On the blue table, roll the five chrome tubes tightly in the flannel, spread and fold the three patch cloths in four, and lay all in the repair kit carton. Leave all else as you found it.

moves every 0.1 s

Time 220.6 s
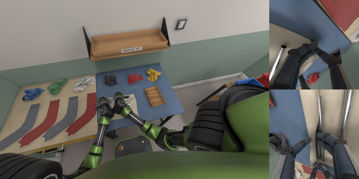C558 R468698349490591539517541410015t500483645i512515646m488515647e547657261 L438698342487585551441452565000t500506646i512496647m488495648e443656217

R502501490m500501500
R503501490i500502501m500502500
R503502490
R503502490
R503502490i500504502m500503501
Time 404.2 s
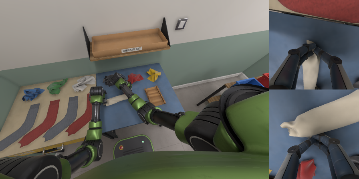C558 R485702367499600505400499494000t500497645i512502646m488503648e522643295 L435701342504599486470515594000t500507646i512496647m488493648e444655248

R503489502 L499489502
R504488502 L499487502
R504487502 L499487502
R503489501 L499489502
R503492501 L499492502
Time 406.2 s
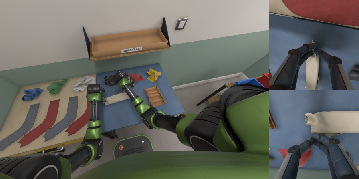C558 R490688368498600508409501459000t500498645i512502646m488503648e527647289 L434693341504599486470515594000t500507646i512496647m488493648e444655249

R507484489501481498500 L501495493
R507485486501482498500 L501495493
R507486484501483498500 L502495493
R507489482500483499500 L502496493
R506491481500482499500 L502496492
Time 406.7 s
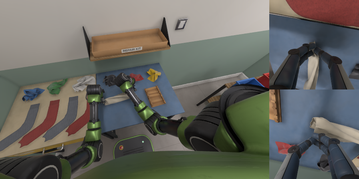C558 R493682362498600509423504436000t500498645i512502646m488503648e532651282 L434691339504599486470515594000t500507646i512496647m488493648e444655247

R506492480500482498500 L502498491
R505493480501482498500 L502498491
R505495479501483498500 L502498491
R505496479500483499500 L502498492
R506497480500484499500 L502498492
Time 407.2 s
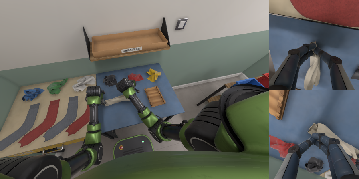C558 R495680353498600509443506418000t500498645i512502646m488503648e538654273 L435690335504599486470515594000t500507646i512496647m488493648e444656244

R505497482500486499500 L502499492
R504498485500489499500 L502499493
R503499488500492499500 L502499495
L501499497
R501500496500498500500
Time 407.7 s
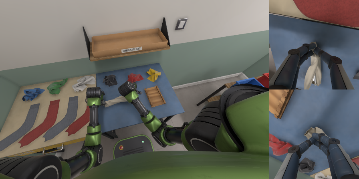C558 R496679348498600509455507411000t500498645i512502646m488503648e543656268 L436690334504599486470515594000t500507646i512496647m488493648e444656242

hold
hold
R501500496500498500500 L501499497
R502500492500496500500 L501499495
R504502486499493500500 L502500492
R505503482499491499500 L503501489
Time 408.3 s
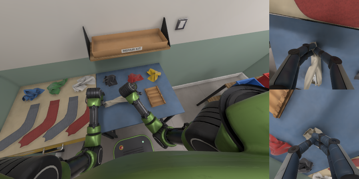C558 R496679346498600508458507410000t500498645i512502646m488503648e545656265 L436690333504599486470515594000t500507646i512496647m488493648e444656241

R506506479498489499500 L503502487
R506507477498488499500 L503503487
R507510477498488499500 L503504487
R507511477498489499500 L503505487
R506513479498490499500 L503506488
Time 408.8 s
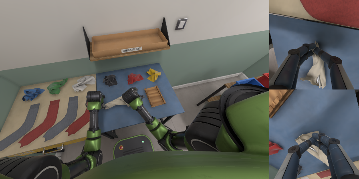C558 R499683336499600505475504403000t500498645i512502646m488502647e552657258 L437692327504599486470515594000t500507646i512496647m488493648e445657235

R505515480497492499500 L503506489
R505517481497492499500 L503507490
R505518482497492499500t500497500i500502500m500502499 L503508490
R505519484498492499500 L502509490
R504520485499493500500i500501500 L502509491
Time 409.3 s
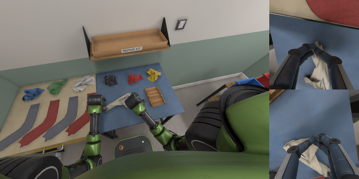C558 R501691329500600501488501401000t500496645i512504646m488504647e558656251 L438696323504599486470515594000t500507646i512496647m488493648e445657230

R503520486499493500500t500503499i500497499m500498499 L502508492
R502519488500494500500t500502499i500498499 L502508493
R502515491500495500500m500498499 L501507495
R502512494500496500500t500501500i500499500 L501505496
Ri500498500
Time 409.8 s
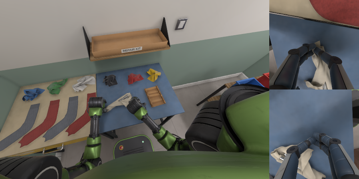C558 R502698324500600500496500400000t500496645i512504646m488504647e563656247 L439699321504599486470515594000t500507646i512496647m488493648e445657227

hold
Ri500499500m500499500
Rt500501500
hold
Rt500500499 L500500499
Rt500499500m500500499
Rt500500499
Rt500501499m500499499
Rt500502499i500499499
Rt500503499i500498499m500498499
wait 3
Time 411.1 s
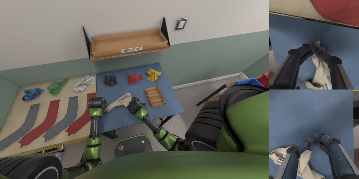C558 R502699324500600500497500400000t500496645i512504646m488504646e563656247 L439699320504599486470515594000t500507646i512496647m488493648e445657227

hold
Rt500502500
hold
Rt500501500
Ri500499500m500499500
hold
hold
Rt500500499
Rt500500499
hold
Rt500502500i500498499m500498499
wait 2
R500497501t500501499i500500499m500499499 L499499502
R500493502t500495500i500505500m500505500 L497499505
R499487506t500486500i500513500m500513500 L495498511
R498483509t500482500i500516500m500516500 L493498515
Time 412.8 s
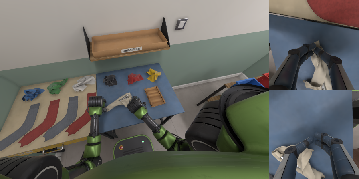C558 R502697325500600500497500400006t500488645i512510646m488511646e562656248 L437699323504599486470515594000t500507646i512496647m488493648e445657229

R498481513t500486500i500514500m500514500 L493498519
R498481515 L492499522
R498483518 L493499524
R497485520 L494500524
R497487522 L495501523
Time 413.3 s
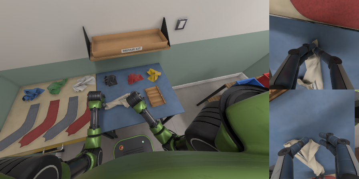C558 R501689333500600500497500400027t500477645i512522646m488522646e556657253 L434699333504599485470515594000t500507646i512496647m488493648e444656239

R496489523 L495502522
R497491522 L496502521
R497493521 L497502518
R498494517 L498501514
R498496513 L498501511
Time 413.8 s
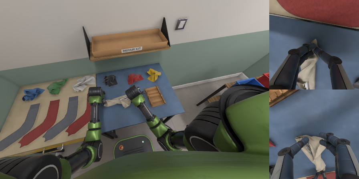C558 R500686342500600500497500400027t500477645i512522646m488522646e550657260 L433700341504599485470515594000t500507646i512496647m488493648e444655247

hold
R500499503
hold
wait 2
Lt500484491i500511494m500513493
Lt500497496i500500498m500502497
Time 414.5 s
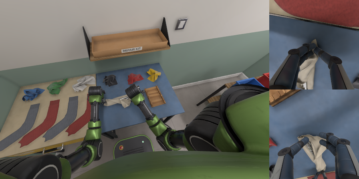C558 R499686344500600500497500400027t500477645i512522646m488522646e549657261 L432700342504599486470515594000t500507646i512496647m488493648e443655248

Lt500511499i500487500m500489499
Lt500516500i500482500m500485499
Lt500517501i500481500m500484500
Lt500510500i500490500m500491500
Lt500503500m500497500
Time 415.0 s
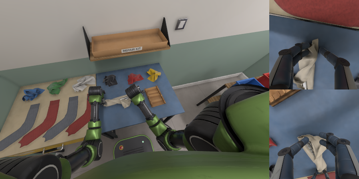C558 R499686344500600500497500400027t500477645i512522646m488522646e549657261 L432700342504599486470515594028t500523646i512478646m488478646e443655248

hold
hold
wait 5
L500495499
L499491498
L499485496
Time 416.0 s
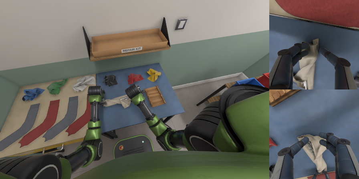C558 R499686344500600500497500400027t500477645i512522646m488522646e549657261 L432699342504599486470515594028t500523645i512478646m488478646e443655248

L499480494501500500500
L500477491504500501500
L502476487507500502500
L503478484509500503500
L504480483509500503500
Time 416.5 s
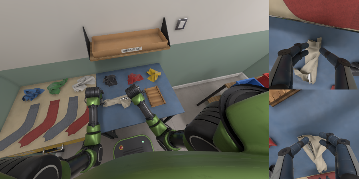C558 R499686344500600500497500400027t500477645i512522646m488522646e549657261 L433689337502600494470506595028t500523645i512478646m488478646e444656243

L504485485507500502500
L503489488504500502500
L502494493502500501500
hold
hold
hold
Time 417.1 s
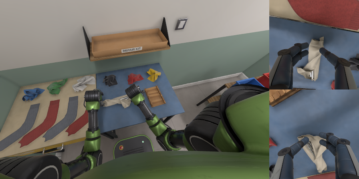C558 R499686344500600500497500400027t500477645i512522646m488522646e549657261 L433686334500600500470500595028t500523645i512478646m488478646e445657236

R496500495 L499501500t500498500i500501500m500501500
R492501491 L497503502t500493498i500505499m500505499
R485503486 L494507504500499500500t500498500i500502500m500501500
R480504483 L492509506t500493498i500506499m500506499
R475505479 L491511507500498500500t500502501i500500501m500500501
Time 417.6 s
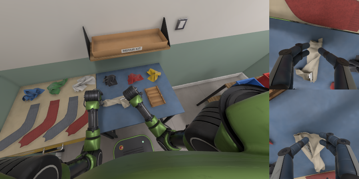C558 R495687340500600500497500400027t500477645i512522646m488522646e549657261 L432688336500600499469501595021t500519645i512481646m488481646e444657237

R473505477 L491511508
R473505477 L490511508501498500500
R475505479 L491510507i500499500m500499500
R480504483 L492509505
R485503486 L495506504
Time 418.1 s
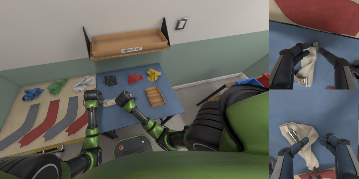C558 R484689331500600500497500400027t500477645i512522646m488522646e548657261 L428693339500600500467500594023t500521645i512480647m488480647e444656239

R492501491 L497503502
hold
L500500499
hold
hold
R500501501500501500500 L501500499
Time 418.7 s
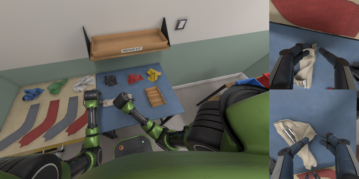C558 R482690329500600500497500400027t500477645i512522646m488522646e547657261 L427694340500600500467500594023t500521645i512480647m488480647e444656239

R499504503500502500500 L501501499
R498507505500504500500 L501503499
R498509507500505501500 L501505499
R498511508499507501500 L501507499
R498513509499508500500 L501508499
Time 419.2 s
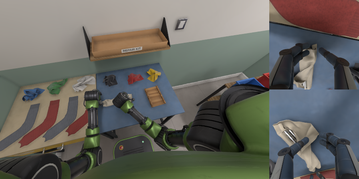C558 R481693332500600499490499400027t500477645i512522646m488522646e546656262 L427696340500600500467500594023t500521645i512480647m488480647e444656239

R499515507499508500500 L501509500
R499516505499508500500 L501509500
R500516502 L501510499
R500514500 L501511499
R500512499 L501510499
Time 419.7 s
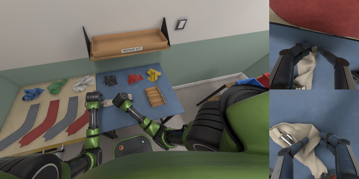C558 R480700334500600498482498402027t500477645i512522646m488522646e544656264 L427700340500600500467500594023t500521645i512480647m488480647e444656238

R500509499 L500507499
L500504499
hold
hold
R501500501t500503500i500496500m500496500 Lt500496500i500504500m500504500
R501500502t500504500i500495500 L501501499t500495500i500505500
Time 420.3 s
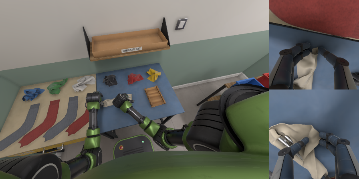C558 R480702334500600498482498402025t500479645i512520646m488520646e544656264 L427702340500600500467500594020t500519646i512482647m488482646e444657238

R501500503t500504500m500496500 Lt500495500i500505500m500504500
R501500503t500504500i500495500m500496500 Lt500495500i500505500m500504500
R501500503t500504500i500495500m500496500 Lt500495500i500505500m500504501
R501500503t500504500i500495500m500496500 Lt500495500i500505500
R501500503t500504500i500495500m500496500 Lt500495500i500505500m500504500
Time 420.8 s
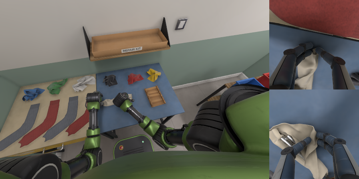C558 R480702336500600498482498402012t500485645i512513647m488515646e543656265 L427702340500600500467500594007t500512646i512489647m488487647e444657238

R501500503t500504500i500495500m500496500 Lt500495500i500505500m500505500
R501500503t500504500i500495500m500496500 Lt500495500i500505500m500505500
R501500503t500504500i500495500m500495500 Lt500495500i500506500m500504500
Rt500504500i500495500m500495500 Lt500495500i500506500m500504500
Rt500504500i500495500m500495500 Lt500495500i500506500m500504501
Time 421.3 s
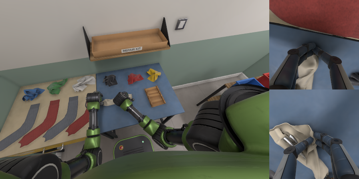C558 R481702337500600498482498402002t500490645i512507647m488509647e543656265 L427702340500600500467500594000t500506646i512495647m488492646e444657238

Rt500504500i500495500m500495500 Lm500504500
Rt500505500i500495500m500494500 Lt500496499m500505500
Rt500503500i500495500m500493500 Lt500494497i500506497m500504498
Rt500500499i500495499m500493499 Lt500486493i500512494m500510496
Rt500507497i500493497m500493497 Lt500479488i500517491m500516492
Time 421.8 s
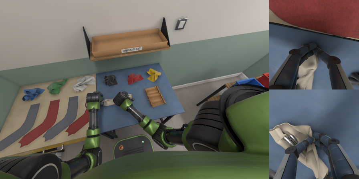C558 R481702337499600498482498402000t500490646i512503648m488505648e543656265 L427702340500600500467500594000t500504646i512498647m488494647e444657238

Rt500516493i500488494m500488494 Lt500477486i500519490m500517491
Rt500523488i500483491m500483491
Rt500524487i500482490m500482490 Lt500480488m500515493
R501501499
hold
R502499499 L500498500
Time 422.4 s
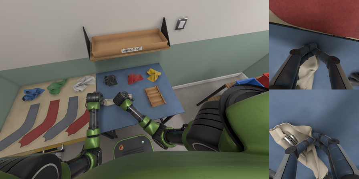C558 R481702337499600498482498402000t500491646i512503647m488504647e543656265 L427702340500600500467500594000t500500644i512499647m488497645e444657238

R503496498 L500495500
R504492497 L501491500
R504488496 L501488499
R505486496 L502486499
R505486496 L501486499i500517491m500514493
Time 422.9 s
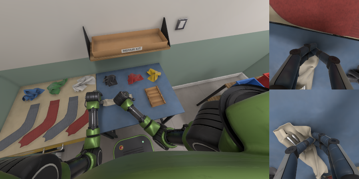C558 R482698336500600498482498402000t500491646i512503647m488504647e544656264 L428698340500600500467500594000t500500644i512499647m488497645e444656238

R504489497 L501488500
R503491498 L501491500
Lt500505501i500497500m500498501
hold
Rm500483491 Lt500504501
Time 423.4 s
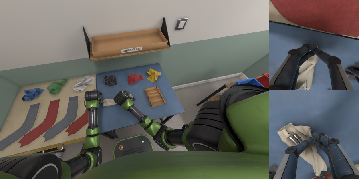C558 R483695335500600498482498402000t500491646i512503647m488504647e545656264 L428696340500600500467500594000t500504645i512497647m488496646e444656239

Lt500494497i500505497m500505498
Lt500493497
Lt500497499i500502499m500502499
Lt500501500i500501500m500500501
Li500499500m500499500
hold
Lm500501500
Lt500499499i500501499m500501499
Lm500502499
hold
Lt500501500i500499500m500499500
L501499500t500508501i500492501m500493501
L502499500t500516501i500484501m500486501
L503500501t500518501i500483501m500485501
